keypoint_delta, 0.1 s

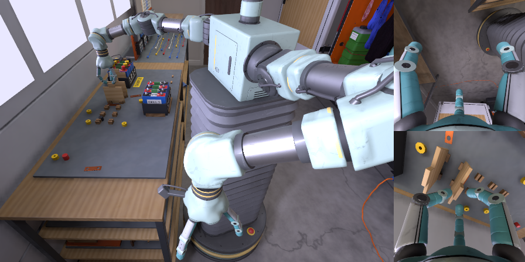R -502 563 1136, 0 100 0, -1 0 -100, 34, tips 0 -25 147, 22 13 147, -22 13 147. L 22 495 244, 0 100 0, -34 0 94, 142, tips 0 82 147, 71 -41 147, -71 -41 147. Base. Camera 729, 1 64 77, 100 -1 0

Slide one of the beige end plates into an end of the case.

R500519500501499497501499506t500500500i500500500m501500500 L500500500500500500500500500 B500500500
